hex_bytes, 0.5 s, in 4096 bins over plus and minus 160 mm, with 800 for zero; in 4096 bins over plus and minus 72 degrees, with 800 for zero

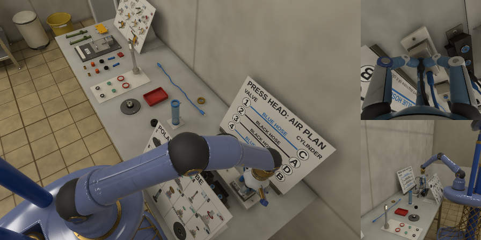R 274 896 321, 0 100 1, -90 0 44, 9, tips 0 -13 131, 12 6 131, -10 6 131. Base. Camera 982, 0 81 59, 100 0 0

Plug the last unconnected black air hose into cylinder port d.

8337EB7E2800800800FFF80080080080080080080D8007FC802803802
